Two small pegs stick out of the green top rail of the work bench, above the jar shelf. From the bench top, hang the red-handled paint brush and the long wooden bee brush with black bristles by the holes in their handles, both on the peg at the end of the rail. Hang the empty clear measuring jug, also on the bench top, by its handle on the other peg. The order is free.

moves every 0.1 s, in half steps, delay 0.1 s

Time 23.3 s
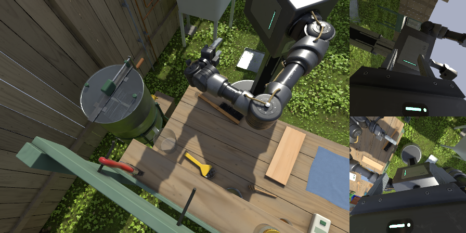C565 R539586430500600500474500596110e553567494 L530679407554525580506404526055e554651313

L488592503472498530500
L486592497470498531500
L482594495470500531500
L479592490471500533500
L478592488472502530500
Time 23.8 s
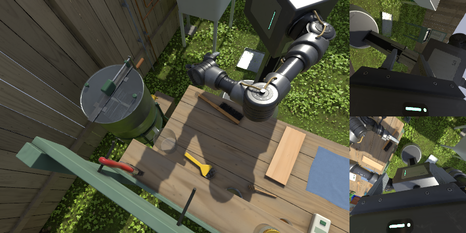C565 R539586430500600500474500596110e553567494 L526703407542557571530418548055e549643318

L476592485472502530500
L475592483472502530500e477490527
L474590481470502531500
L473586480470504531500
L473586480470504531500
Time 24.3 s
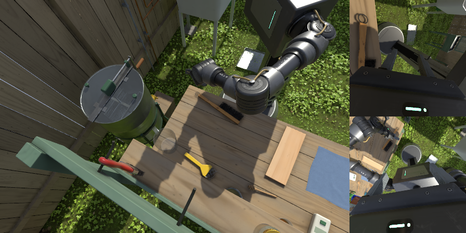C565 R539586430500600500474500596110e553566494 L519726402525582552550443565055e544642324

L472584478472504530500
L470582476472504530500
L469578475471504528500
L472578475469506529500
L470576476469506529500e472522534
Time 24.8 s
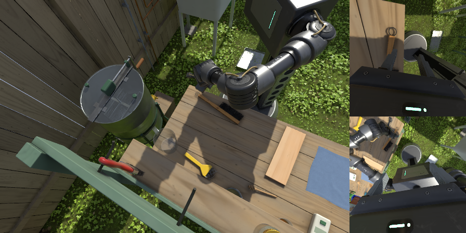C565 R539586429500600500474500596110e553566494 L512747396504596529564475573055e537647331

L470574476472504530500e473528539
L474564478474504526500e480542527
L486538485484502515500e490538514
L494516494e498524501
L499504498499500503500e502510496
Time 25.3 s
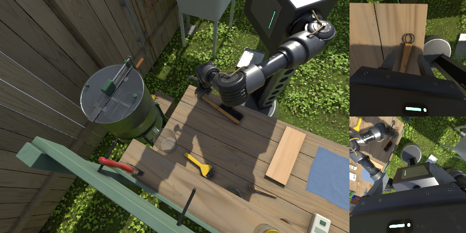C565 R539586430500600500474500596110e553567494 L507760392488599512568499573055e533655337

L500498500
hold
hold
L503520498
L507538493499500498500
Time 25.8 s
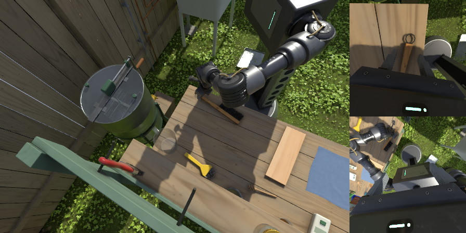C565 R539586430500600500474500596110e553567494 L507761392487598512569500573055e533656336

L507542493
L502532496
L500520500
hold
hold
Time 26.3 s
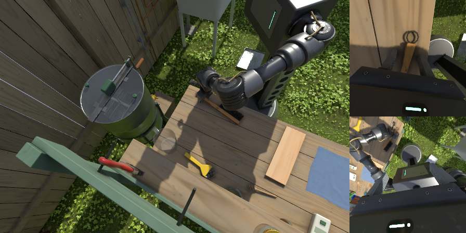C565 R539586430500600500474500596110e553567494 L507768390488599512568500573055e533662337

R498500501
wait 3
L501504502500500500460
L501504502500500500460
L501504502500500500460
L501504502500500500460
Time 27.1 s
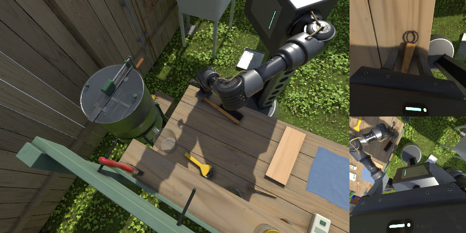C565 R539586430500600500474500596110e553567494 L507768391488599511568500573036e533662337

L500504500500500500464
hold
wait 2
L500488500
L500462500
L490430492500496504500
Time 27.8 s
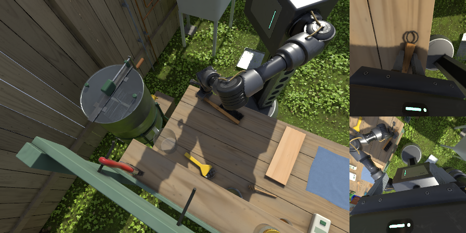C565 R539586430500600500474500596110e553567494 L508766391488599512568500573021e534659336

L479412478499490510500
L467402464498484516500e524426470
L460400457496482519500e528422470
L454396451495480522500e530426473
L453398449495478522500e535428473
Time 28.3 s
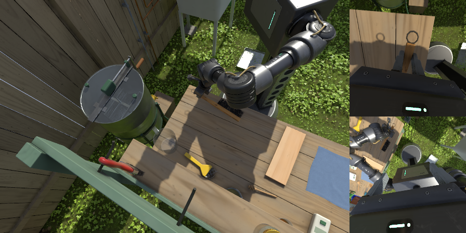C565 R539586430500600500474500596110e553567494 L500743383474596508559509580021e540642329

L455398448497478521500e535436477
L455398445497478521500e538438478
L457398444496478524500e539440480
L459400443496478524500
L460400442495478522500
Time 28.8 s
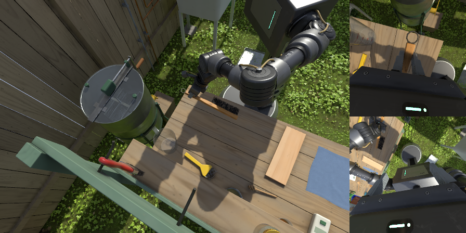C565 R539586430500600500474500596110e553567494 L489717370455589499540521589021e550626323

L459398441495478522500
L460400442495478522500
L460398442496478524500e534456494
L464400440496478524500e534456497
L464396437495478522500
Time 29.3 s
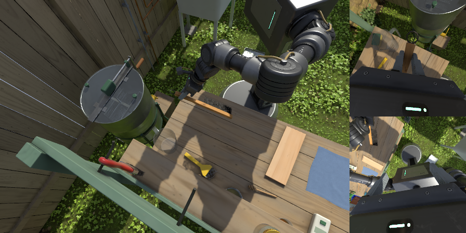C565 R539586430500600500474500596110e553567494 L479691354439578486517530594021e559615320

L467396438495478522500
L467396438495478525500
L470400438495478525500
L470398438496476524500
L472396437496476524500e516468511
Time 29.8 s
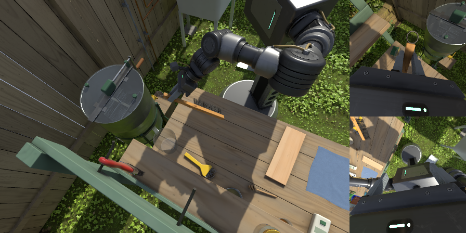C565 R539586430500600500474500596110e553567494 L471665338429563471492534594021e566608320

L473396436495476525500e516468514
L475396435496476527500e513474513
L478396433496474527500e507478515
L481396429494474528500e503478515
L482400428494472528500e497480518
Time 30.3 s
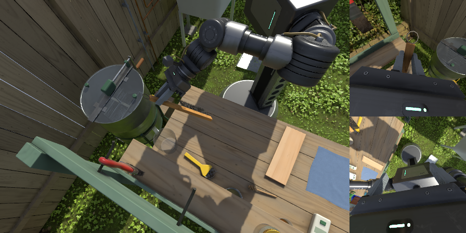C565 R539586430500600500474500596110e553567494 L464639322425546453464532588021e568601324

L484402427494472528500e494484520
L484408427494472528500e488488522
L486418426494472528500
L487426425494470528500
L491438423494470528500
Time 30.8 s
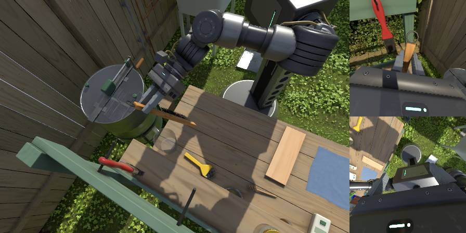C565 R539586430500600500474500596110e553567494 L460616302430525433437523574021e565599328

L491452423494470528500
L491466420493470526500
L491476423491472527500
L493486438492478522500
L497496469496488512500
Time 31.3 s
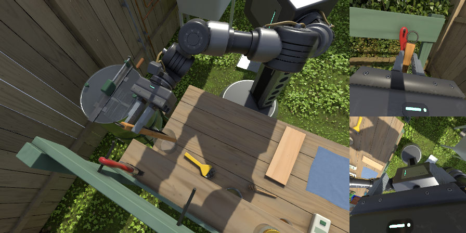C565 R539586430500600500474500596110e553567494 L458605282446506416416510554021e557603332

L499498491
hold
hold
hold
hold
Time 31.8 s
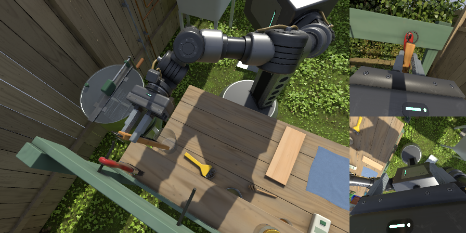C565 R539586430500600500474500596110e553567494 L458605280449503414415507551021e556604333

hold
hold
L496502486498500501500
L490504473495498503500
L486508466491498504500e491524487
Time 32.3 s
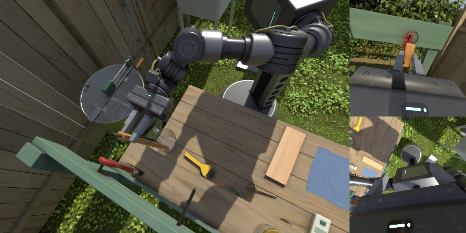C565 R539586430500600500474500596110e553567494 L457605278449503414414507551021e555605332

L483510470489500505500e494524483
L485510474490500506500e498524482
L488508477488500508500e497524485
L491508482489500505500e496524486
L494510487489502505500e501520483
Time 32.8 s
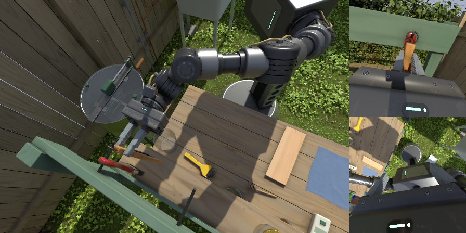C565 R539586429500600500474500596110e553567494 L453608271450492414414508550021e553611329

L494510490492502505500e502518484
L495510492492500505500e500516488
hold
hold
hold
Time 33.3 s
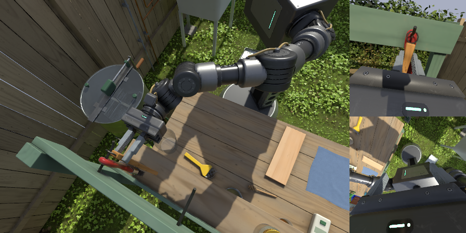C565 R539586429500600500474500596110e553566494 L452609269450484415413508549021e553614326

L500504500500500500534
hold
hold
hold
hold
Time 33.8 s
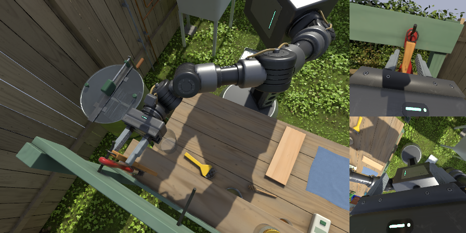C565 R539586430500600500474500596110e553567494 L452610269450485415413508550055e553615326

hold
L503498505
L512498523
L523500540
L531500552
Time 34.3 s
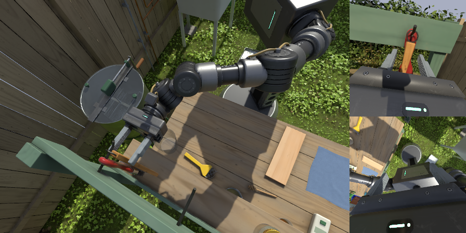C565 R539586430500600500474500596110e553567494 L453610271450485415413508550055e556613325

L531498552
L519496533
hold
L498502501
hold
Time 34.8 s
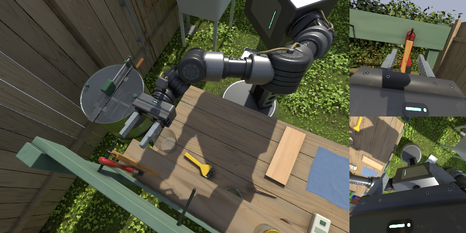C565 R539586430500600500474500596110e553567494 L458610279450484415413508550055e558612323

hold
L493530530503512491495
L488562560507524481500
L485582574509530477500
L485586569509528477500
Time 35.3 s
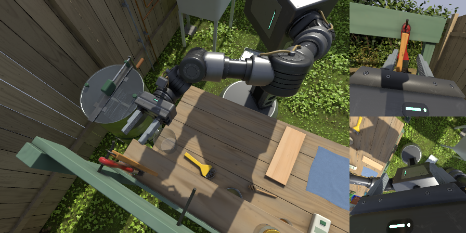C565 R539586430500600500474500596110e553567494 L456618287440491420420513559050e561614320

L486590566508528476500
L484592565510528475500e509512487
L489594564511528476500e509512487
L491596563511528476500e506516487
L492596562511528476500e503520486
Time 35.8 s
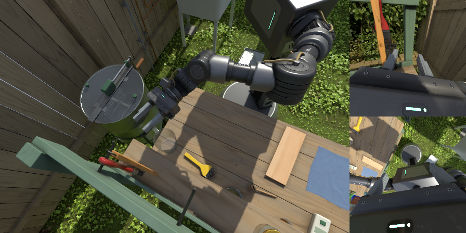C565 R539586430500600500474500596110e553567494 L453641304423512437440522577050e563617316

L493600559512528474500e503522486
L494602554513528475500e505524485
L494606549513528475500
L493608548513528475500
L494610542513526475500
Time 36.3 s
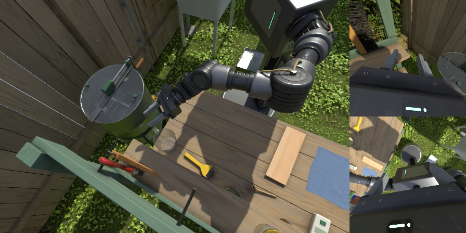C565 R539586430500600500474500596110e553567494 L451665317416532457463524590050e563623314

L495612537513526475500
L496612534513526475500e491536494
L497612533511528476500
L499610532512528478500
L503614527512526478500
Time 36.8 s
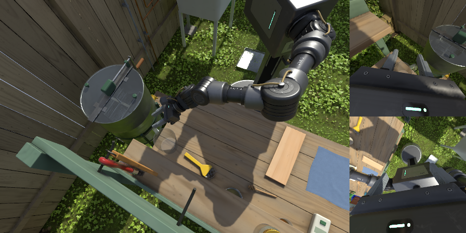C565 R539586430500600500474500596110e553567494 L450696327419556484493518598050e559635312

L505612526512526478500
L505612526510526479500
L505602523510524482500e480558506
L505566516507516488500e489544502
L503526508504508495500e497522499
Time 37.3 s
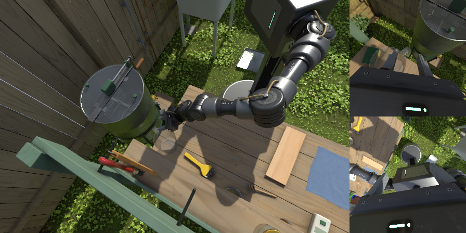C565 R539586430500600500474500596110e553567494 L451723333429570506517508598050e555649312

L501502502
hold
hold
hold
hold
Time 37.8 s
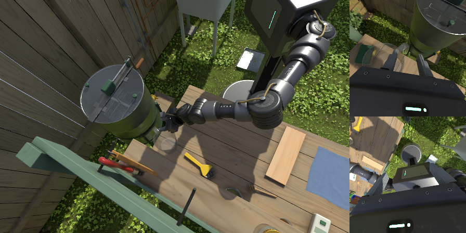C565 R539586430500600500474500596110e553567494 L451725334430570509519507598050e555649312

L505522490499496498500
L510544482499492498500
L509552485500492500500
L503544493
L502542499
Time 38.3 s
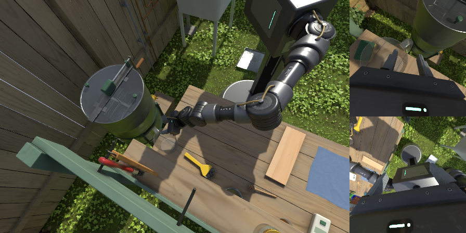C565 R539586430500600500474500596110e553567494 L452733331430571505514507599050e555655312

L501540502
L498524501
hold
L500500500
hold
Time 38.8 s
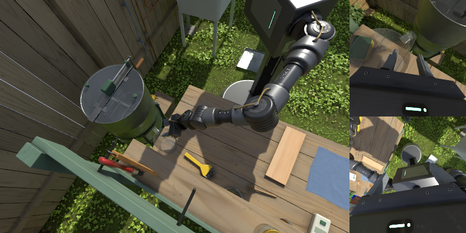C565 R539586430500600500474500596110e553567494 L452739331429571505514507599050e554659313

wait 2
L501500502500500500494
hold
L500498500
L500498500500500500494
L500498500500500500494
L500500500500500500494
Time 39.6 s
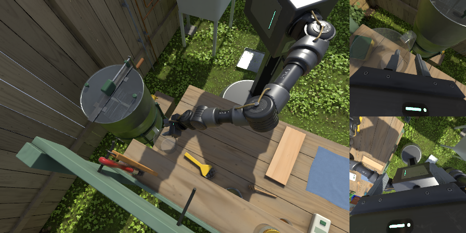C565 R539586430500600500474500596110e553567494 L452739331429571505514507599038e554659313

L500500500500500500494
L500500500500500500494
L501500502500500500494
L501500502500500500494
L500500500500500500494
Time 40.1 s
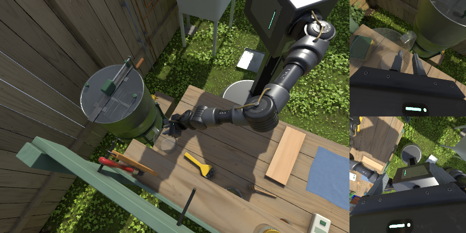C565 R539586430500600500474500596110e553567494 L452739331429571505514507599023e554659313

L500500500500500500494
L500500500500500500494
L500500500500500500494
L500500500500500500495
L501500502500500500497
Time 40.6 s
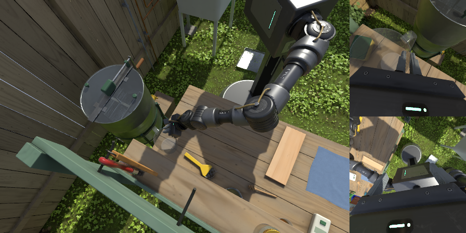C565 R539586430500600500474500596110e553567494 L452739331429571505514507599009e554659313

L501500502500500500497
hold
L500494500
L500470500
L501440502
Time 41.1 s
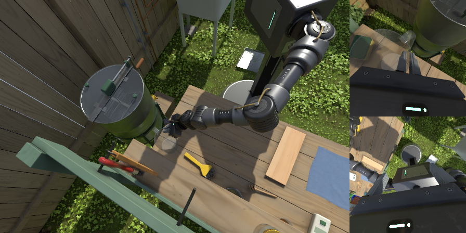C565 R539586430500600500474500596110e553567494 L453738331430571505514507599009e555658312

L515414505505498504500
L531400508513496509500e549448466
L544390505518494510500
L547390503519494511500
L548390500518492512500
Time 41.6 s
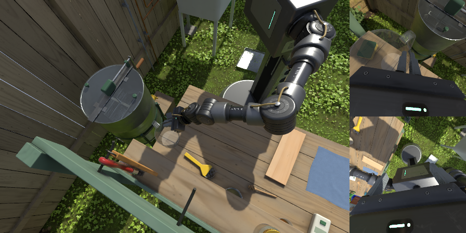C565 R539586430500600500474500596110e553567494 L460713332425565510510497599009e567646304

L547390496519492514500
L547388491519492514500
L548388486516492514500e583472473
L547386481514492515500e579474478
L545390478514492515500e578480481
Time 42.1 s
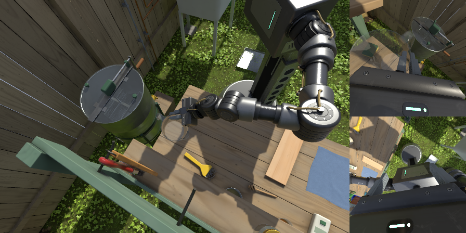C565 R539586430500600500474500596110e553567494 L472686329417554513504483598009e587639296

L547388472515492516500
L545392471514492517500
L546390468514490517500
L547394465512490516500
L545394459512490516500
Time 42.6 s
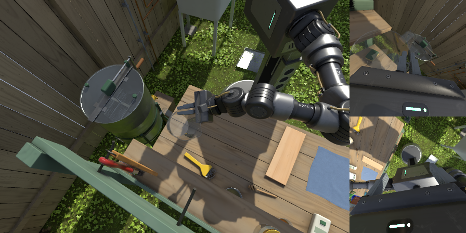C565 R539586429500600500474500596110e553567494 L484658321409540512499471596009e606638293

L544396457511490517500
L544396450512488519500
L544402446512486519500e549504499
L543406437512486519500
L539408432509486518500
